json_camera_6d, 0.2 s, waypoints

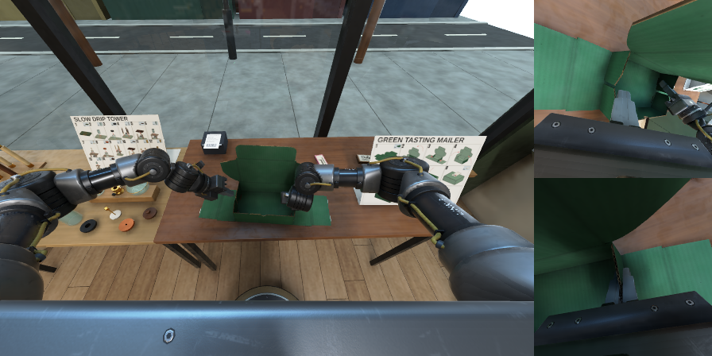R 111 88 777, 3 10 99, 100 5 -4, 3. L -144 61 699, 54 30 79, 84 -31 -45, 0. Base. Head 0 52. Camera 696, 0 -62 -79
{"right": {"position": [0.111, 0.088, 0.777], "rotation": [0.053, -0.993, 0.103, 0.998, 0.049, -0.036], "gripper": 0.003}, "left": {"position": [-0.144, 0.061, 0.699], "rotation": [-0.107, -0.901, 0.421, 0.838, -0.310, -0.450], "gripper": 0.000}, "base": [0.000, 0.000, 0.000], "head": [0.002, 0.906]}

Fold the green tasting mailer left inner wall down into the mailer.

{"right": {"position": [0.112, 0.090, 0.781], "rotation": [0.051, -0.994, 0.094, 0.998, 0.048, -0.036], "gripper": 0.000}, "left": {"position": [-0.205, 0.058, 0.710], "rotation": [-0.142, -0.900, 0.411, 0.793, -0.352, -0.497], "gripper": 0.000}, "base": [0.000, 0.000, 0.000], "head": [0.001, 0.907]}
